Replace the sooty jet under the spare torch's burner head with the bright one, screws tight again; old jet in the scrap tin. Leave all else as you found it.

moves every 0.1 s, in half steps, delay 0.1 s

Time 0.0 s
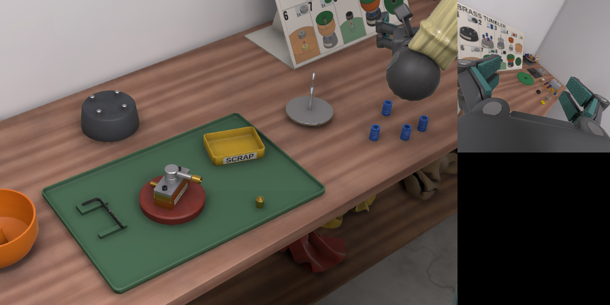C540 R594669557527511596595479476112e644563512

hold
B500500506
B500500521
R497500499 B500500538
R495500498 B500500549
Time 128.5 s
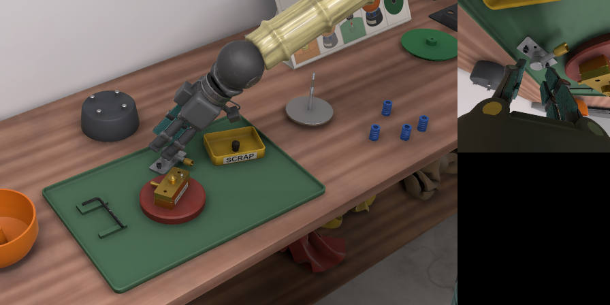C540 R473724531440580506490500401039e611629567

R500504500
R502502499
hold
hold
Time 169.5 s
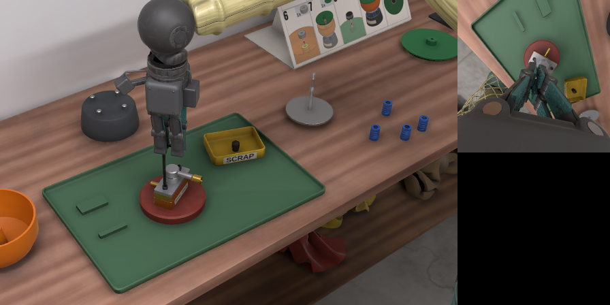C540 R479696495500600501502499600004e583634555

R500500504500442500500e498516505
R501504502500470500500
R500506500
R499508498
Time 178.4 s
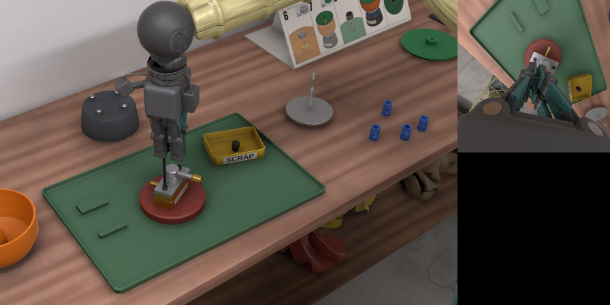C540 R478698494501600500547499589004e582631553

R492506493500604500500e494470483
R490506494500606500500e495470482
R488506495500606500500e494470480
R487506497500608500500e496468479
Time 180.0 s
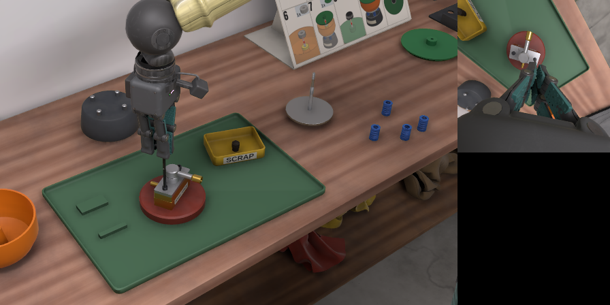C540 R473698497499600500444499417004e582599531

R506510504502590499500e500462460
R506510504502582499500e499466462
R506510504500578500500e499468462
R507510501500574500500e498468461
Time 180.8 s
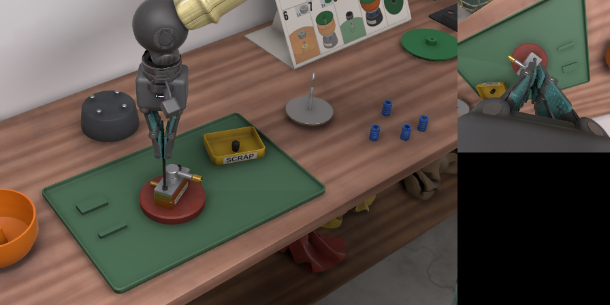C540 R476698498500600501401500511004e582586517

R502510499500522500500
R502510499500522500500
R502510499500522500500
R502510499500522500500
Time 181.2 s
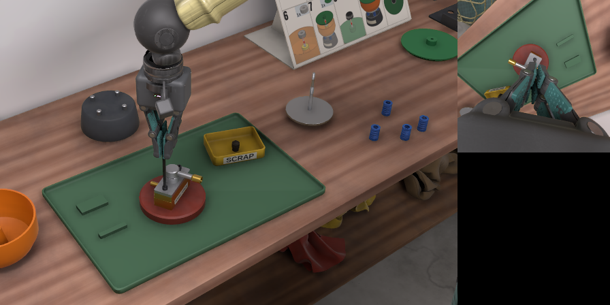C540 R477698498500600501403499524004e582584514

R502510499500520500500
R500510500500518500500
R500510500500516500500e495500494
R500510500500516500500e495500494
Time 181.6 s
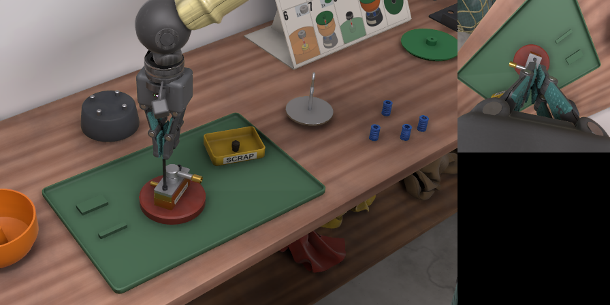C540 R477698498500600501406499534004e582583512

R500510500500518500500e495498491
R500510500500516500500
hold
R500510500
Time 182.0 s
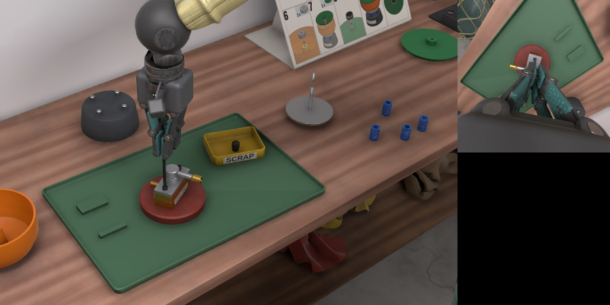C540 R477698498500600501409499541004e581583511

hold
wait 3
R498508501500496500500
R498504501500488500500
R498500501500488500500
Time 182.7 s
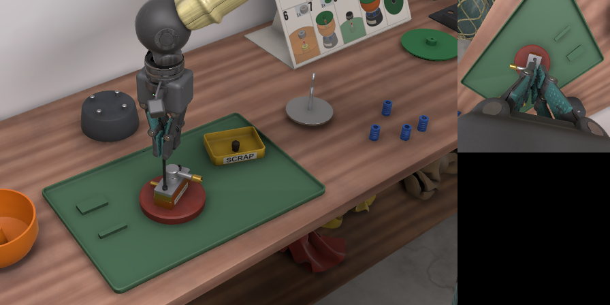C540 R477698498500600501408499539004e582583512

R498494501500488500500
R496480500500468500500
R494470501501442502500e512514537
R496470505501416502500e514526554
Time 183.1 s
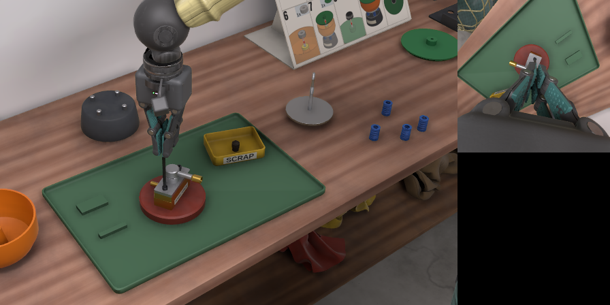C540 R476695498500600501402500520004e583584516

R495472507500398500500e511538562
R493480508500392500500e507544562
R495488507500390500500e505548558
R498494510502390499500e506548555
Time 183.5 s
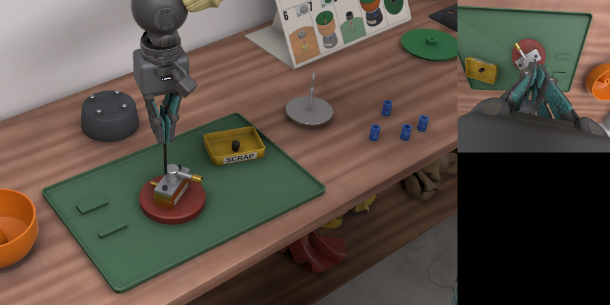C540 R475690499499600501416499446004e586593529

R501498511502390499500e504550552
R503500510500390500500e505548549
R506500508500390500500e506548546
R509500509500390500500e508544541
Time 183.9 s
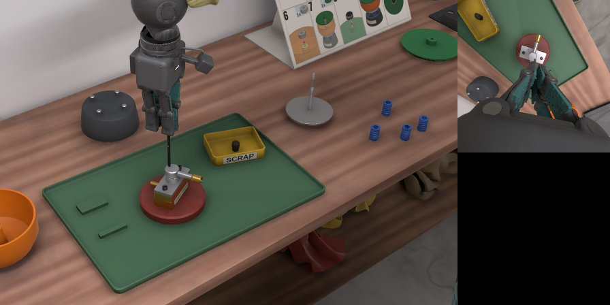C540 R475689502499600500483500401004e587604540

R509500509500394500500e508542537
R511500508500394500500e508542537
R513500507500394500500e508540534
R514500509502394499500e508538529
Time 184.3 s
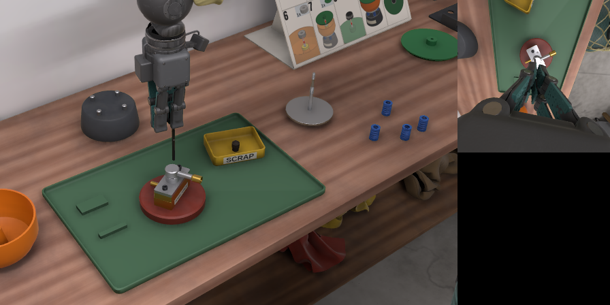C540 R478689504499600499560500420004e589613548

R514500506502396499500e507538528
R513500504500396500500e507536526
R513502504499394498500e505534522
R512502505499394498500e504534521
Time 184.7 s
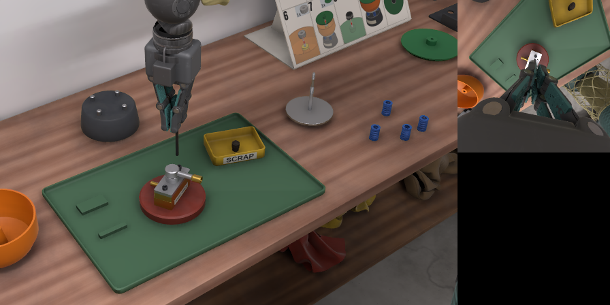C540 R481689505500600500599500487004e591621554

R511500503500394500500e506534520
R511502503500394500500e505532518
R509500504500396500500e504530516
R505500506500406500500e503528514
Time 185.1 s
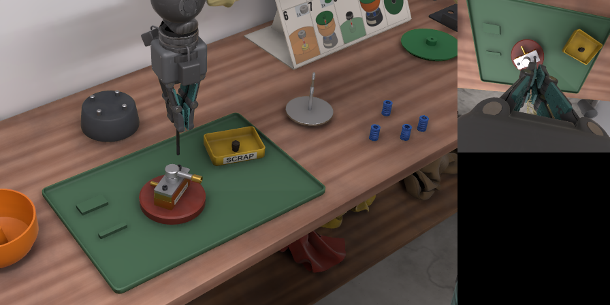C540 R483689506501600500578500562004e592628558

R503502505500426500500e501524511
R504502503502450499500
hold
R499498498500494500500
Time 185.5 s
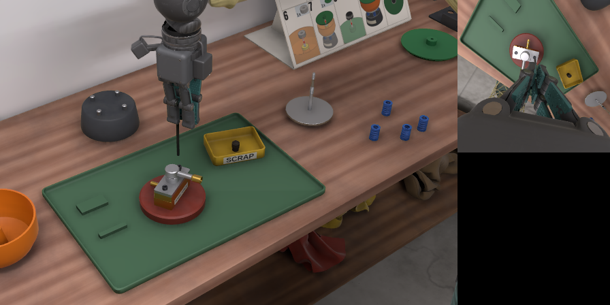C540 R484690508501600501540499592004e592631559

hold
hold
hold
hold
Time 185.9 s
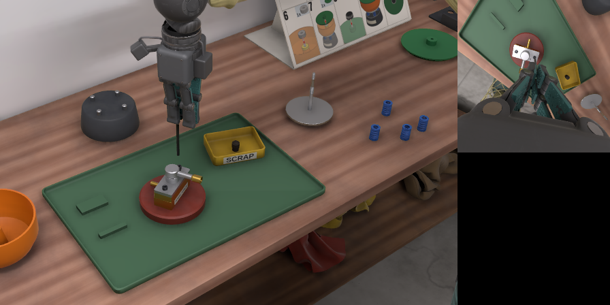C540 R484689507501600500539499592004e592631559

hold
R502512499
R502524499500502500500
R502528499
R502526499
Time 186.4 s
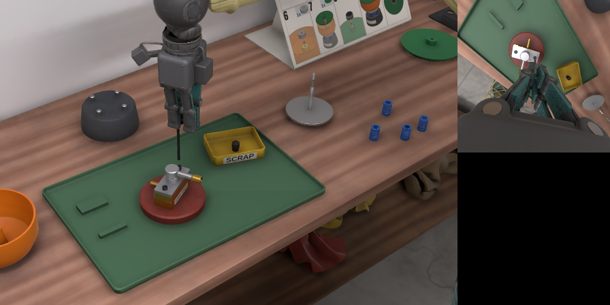C540 R484694507501600500540499592004e592632559

R500520500e501516506
R500512500
R500508500
R500508500
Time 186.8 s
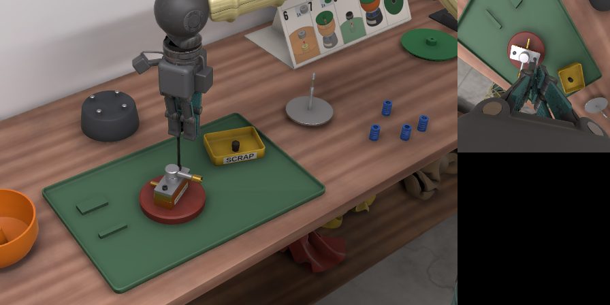C540 R484697507501600500540500592004e592635560

hold
hold
R499504498500524500500
R497504495500552500500e497488495
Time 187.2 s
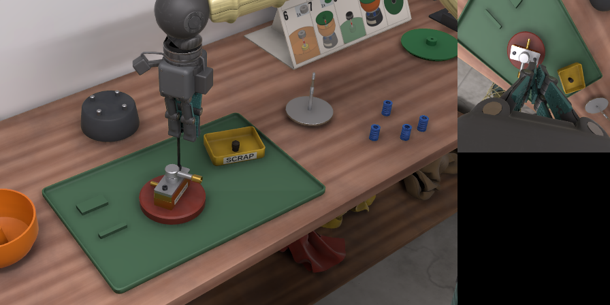C540 R484697507501600500547500589004e592634560

R494504492500578500500
R492504493500596500500e493478486
R490504494500604500500e493478486
R489504497500608500500e494474485
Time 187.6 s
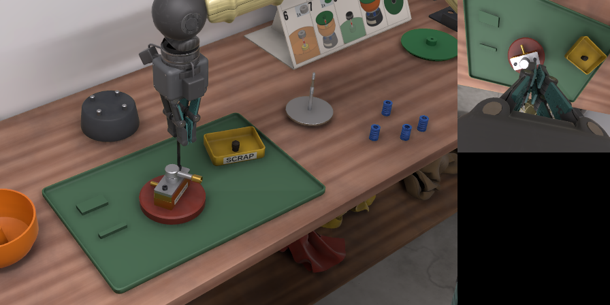C540 R483697506501600500591500541004e591629557

R490504498500608500500e494472485
R488504499500608500500e495470482
R489504501500606500500e495468482
R490504503500606500500e497468481
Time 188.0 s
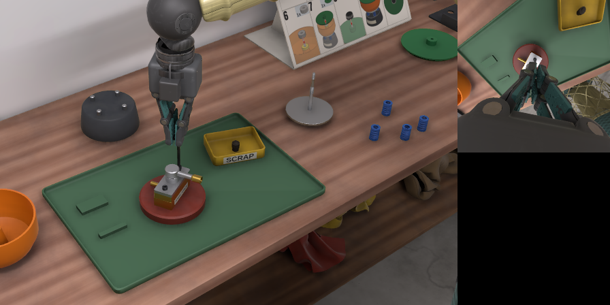C540 R480697506500600499592500462004e590622554

R491504505500606500500e499466480
R493504508500608500500e499466480
R493504508500610500500e500462478
R496504509500612500500e502462477
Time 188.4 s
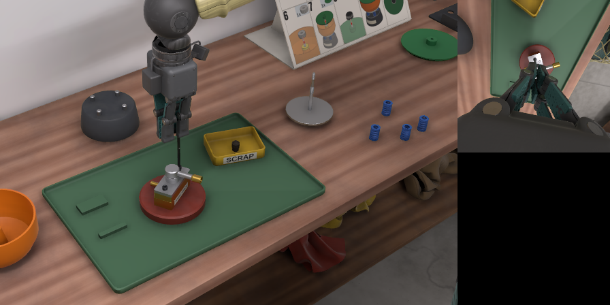C540 R479697507499600499536500407004e590614549

R498504510500612500500e501462475
R501504511500612500500e502458474
R503504510500612500500e502456470
R505504509500612500500e503454467
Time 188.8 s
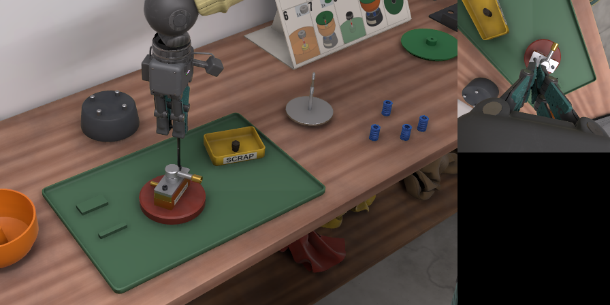C540 R479697510499600500454499411004e590606543

R506504508500612500500e501454463
R507504505500610500500e501452459
R509504504500610500500e499450455
R510504502500614500500e499448449
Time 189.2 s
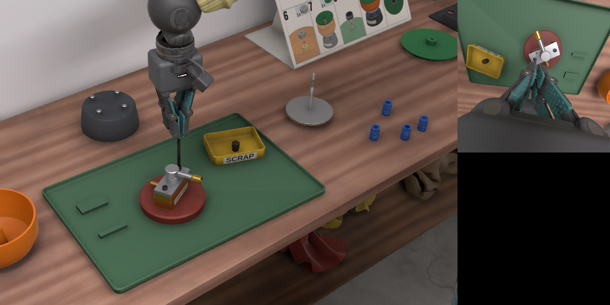C540 R481697511499600500403499475004e591595535

R511504499500616500500e497446441
R511504495502616499500e493446434
R510504493502616499500e489448427
R507504492502600499500e489458431
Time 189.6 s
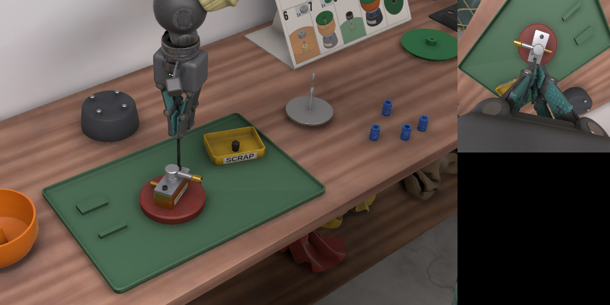C540 R483697511500600500419499558004e589584522

R505504493502574499500e490470446
R503500496500544500500
R500492500
R498490501500486500500
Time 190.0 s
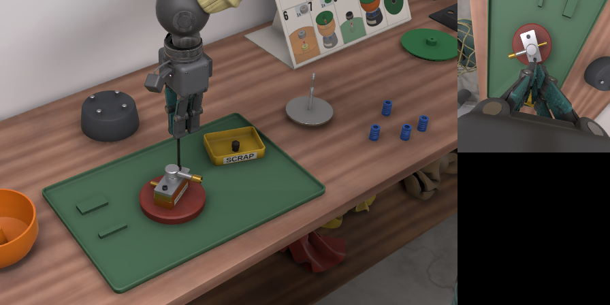C540 R484697510500600501445500584004e588580514

R496492502500458500500
R496498505500428500500e508528550
R492500506500400500500e510544567
R489500505500388500500e507552571
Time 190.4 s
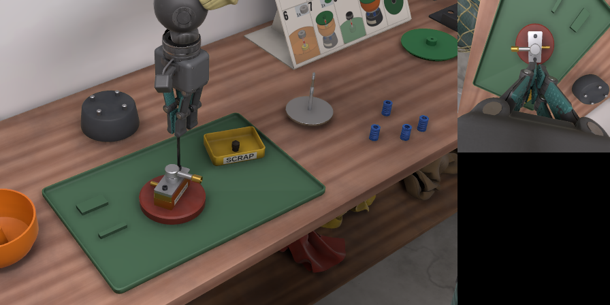C540 R483696511500600501411499546004e590585524

R487500502500384500500e504554565
R487500497501386502500e502552557
R489500497501388502500e501550551
R491500496500390500500e499550546
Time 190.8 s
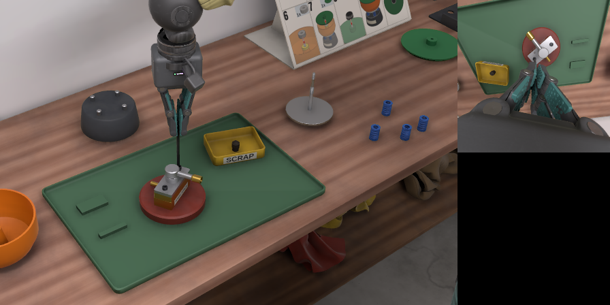C540 R480696511499600501408499462004e591596536

R492500493500390500500e496550540
R493500490500388500500e496548536
R495500489500388500500e496546531
R496500488500390500500e495544530
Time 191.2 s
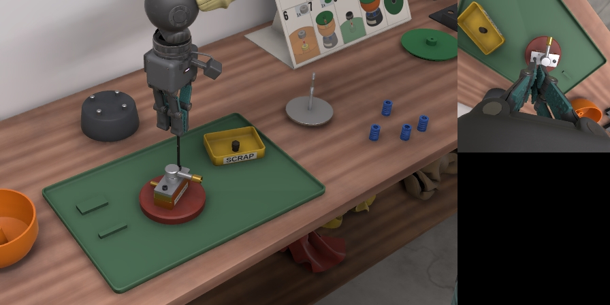C540 R479695509499600500467499406004e590607545

R499500489500390500500e496542527
R501500488500390500500e497540524
R504500487500390500500e498540523
R506500490501390502500e500538522
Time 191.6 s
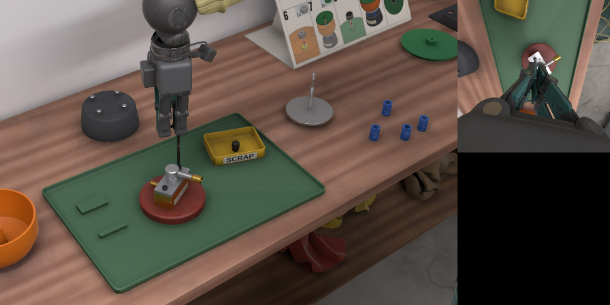C540 R479695507499600499548499412004e590616550

R507500492501392502500e502536521
R508500494500394500500e500534518
R511500495500394500500e500534518
R510500497500394500500e503532519
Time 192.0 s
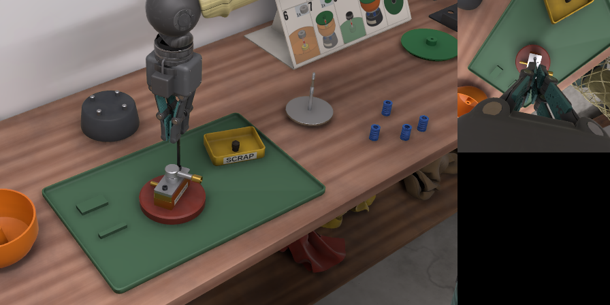C540 R481695506500600499597500474004e590624554

R512500501500394500500e502532517
R510500502500394500500e504530516
R510502502502394499500e503530514
R509500504502394499500e502528513
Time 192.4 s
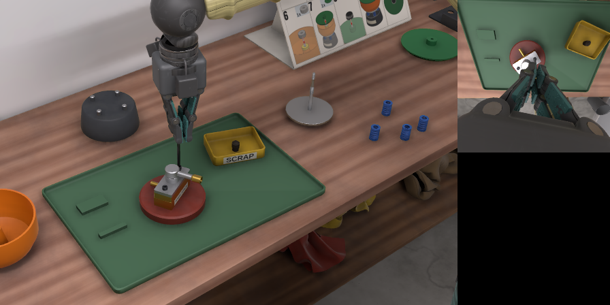C540 R483695506501600500586500552004e591630558

R507500505500404500500e505528513
R505500506500422500500e505520511
R502502504500448500500e504514507
R500504500500476500500
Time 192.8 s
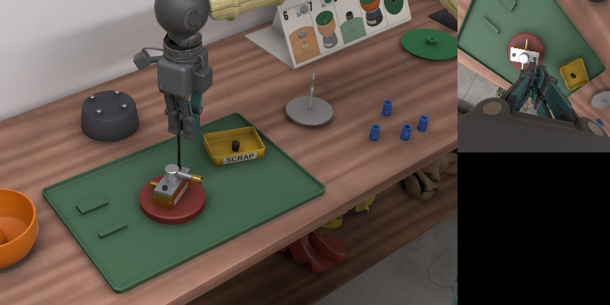C540 R484696507501600500543500590004e592635560

R500506500
R500508500
R500508500
hold
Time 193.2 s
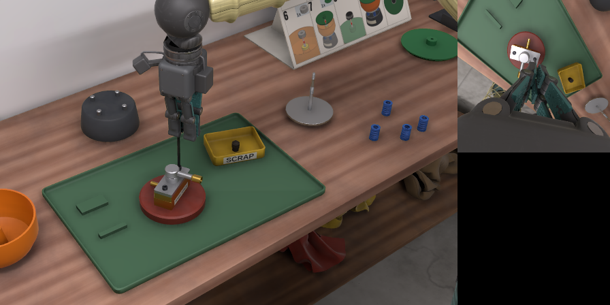C540 R484697507501600500540500592004e592636561

R500504500
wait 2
R498504496500524500500
R495504496500552500500e497490495
R495504494500578500500
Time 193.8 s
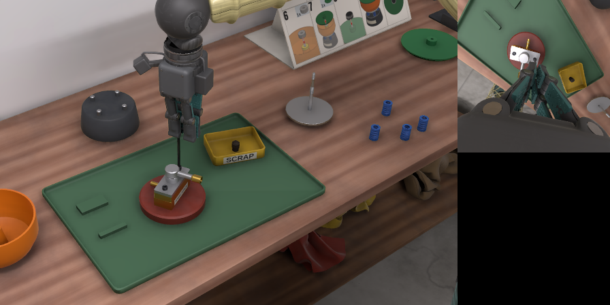C540 R484697507500600500551500586004e592634560

R492504493500598500500e494476488
R490504494500606500500e493476486
R488504495500606500500e492474484
R487504497500606500500e494474485
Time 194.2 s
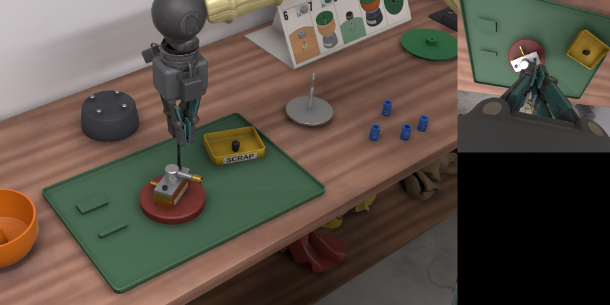C540 R482697506501600499595500531004e590629557

R488504499500608500500e496472484
R490504503500608500500e499470485
R491504505500608500500e498468483
R491504505500606500500e497466481
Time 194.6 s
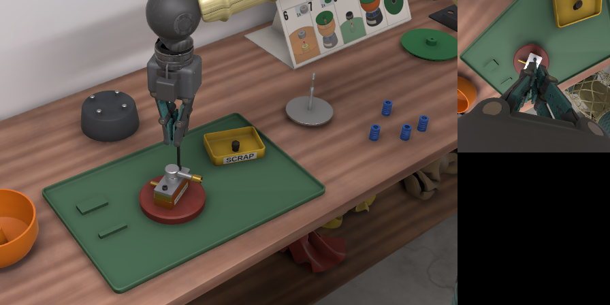C540 R480697506500600499588500453004e590622553

R492504506500606500500e499466480
R493504508500608500500e501464479
R496504509500610500500e500464478
R497504511500612500500e502462477
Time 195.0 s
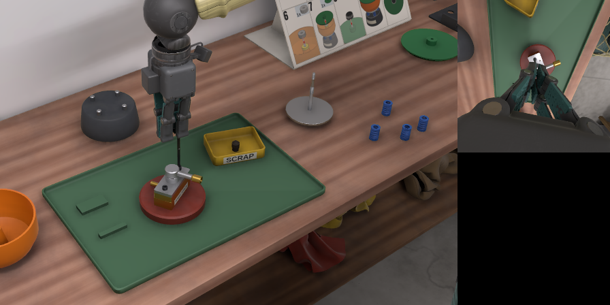C540 R479697508499600499527500404004e590614549

R501504511500612500500e503460476
R503504510500612500500e502458474
R505504509500612500500e502454470
R506504508500612500500e502454465
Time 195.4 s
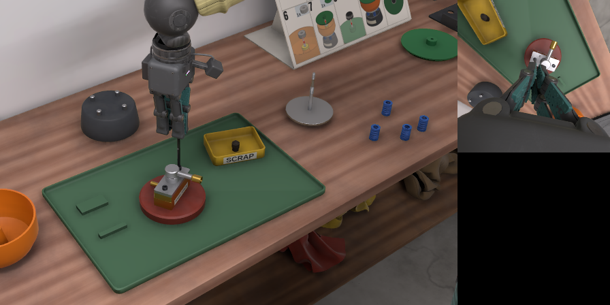C540 R479697510499600500447499415004e590605543

R507504505500612500500e503452462
R509504504500612500500e500450457
R510504502500612500500e500448453
R511504499502616499500e497448445
